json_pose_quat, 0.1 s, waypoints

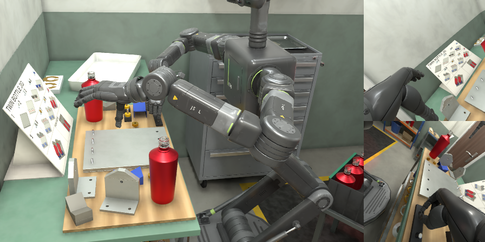R 338 -196 41, 0 0 -100, 26 97 0, 0, tips 15 37 124, 17 57 125, 6 44 68, -9 40 61, -21 40 55. L 569 270 308, 37 -28 -89, -80 40 -46, 96, tips 15 12 123, 21 -106 124, 4 -106 125, -13 -107 122, -28 -104 102. Base. Camera 545 1196 762, -19 -87 -46, -98 19 5
{"right": {"position": [0.338, -0.196, 0.041], "rotation": [0.001, -0.130, -0.991, -0.002], "gripper": 0.000, "thumb": [0.015, 0.037, 0.124], "index": [0.017, 0.057, 0.125], "middle": [0.006, 0.044, 0.068], "ring": [-0.009, 0.040, 0.061], "little": [-0.021, 0.040, 0.055]}, "left": {"position": [0.569, 0.270, 0.308], "rotation": [0.086, -0.502, 0.831, -0.222], "gripper": 0.096, "thumb": [0.015, 0.012, 0.123], "index": [0.021, -0.106, 0.124], "middle": [0.004, -0.106, 0.125], "ring": [-0.013, -0.107, 0.122], "little": [-0.028, -0.104, 0.102]}, "base": [0.000, 0.000, 0.000]}

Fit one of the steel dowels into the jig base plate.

{"right": {"position": [0.339, -0.192, 0.061], "rotation": [0.000, -0.135, -0.991, -0.002], "thumb": [0.017, 0.051, 0.119], "index": [0.019, 0.043, 0.120], "middle": [0.007, 0.044, 0.064], "ring": [-0.010, 0.041, 0.057], "little": [-0.021, 0.041, 0.052]}, "left": {"rotation": [0.084, -0.504, 0.830, -0.224]}, "base": [0.000, 0.000, -0.001]}
